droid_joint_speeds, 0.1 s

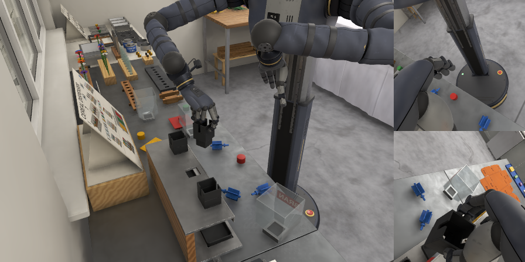R joints 67 41 -84 99 94 -50 -44, 488 -69 272, 7 3 -100, -1 100 3, 47, tips 15 16 124, 23 77 125, 6 77 125, -10 43 56, -22 42 51. L joints 82 37 -81 101 117 -105 -79, 397 153 405, -2 25 -97, 89 45 10, 96, tips 15 24 117, 21 -117 117, 4 -118 119, -12 -118 115, -28 -115 94. Torso joints 890. Base. Camera 1151 461 819, -63 -54 -56, -62 78 -5

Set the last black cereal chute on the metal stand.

[0.08, -0.38, 0.04, -0.51, -0.63, 0.27, 1.19, 0.67, 0.000, 0.000, 0.000, 0.000, 0.000, 0.000, 0.000, 0.000, 0.000, 0.000, 0.000, 0.000, 0.000, 0.000, 0.000, 0.00, 0.00, 0.00, 0.00, 0.00, 0.00, 0.00, 0.00, 0.000, 0.000, 0.000, 0.000, 0.000, 0.000, 0.000, 0.000, 0.000, 0.000, 0.000, 0.000, 0.000, 0.000, 0.000, 0.000, 0.000, 0.000, 0.00]
